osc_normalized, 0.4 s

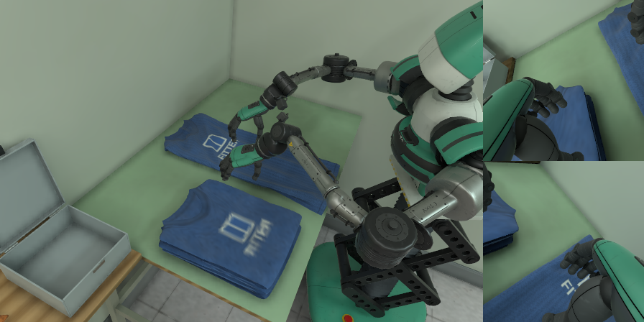R 578 -91 144, 0 11 -99, 99 11 1, 65, tips 15 7 125, 21 87 125, 4 86 125, -13 87 122, -28 89 109. L 576 83 139, 0 -10 -99, -99 13 -1, 64, tips 15 -7 124, 21 -87 126, 4 -86 125, -13 -87 122, -28 -89 109. Base. Camera 558 823 792, 2 -77 -63, -99 -9 8

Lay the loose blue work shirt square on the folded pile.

[0.000, 0.000, 0.000, 0.000, 0.000, 0.000, -0.35, 0.000, 0.000, 0.000, 0.000, 0.000, 0.000, 0.000, 0.000, 0.000, 0.000, 0.000, 0.000, 0.000, 0.000, 0.000, 0.000, 0.000, 0.000, 0.000, 0.000, 0.000, -0.33, 0.000, 0.000, 0.000, 0.000, 0.000, 0.000, 0.000, 0.000, 0.000, 0.000, 0.000, 0.000, 0.000, 0.000, 0.000, 0.034, 0.156, -0.344]
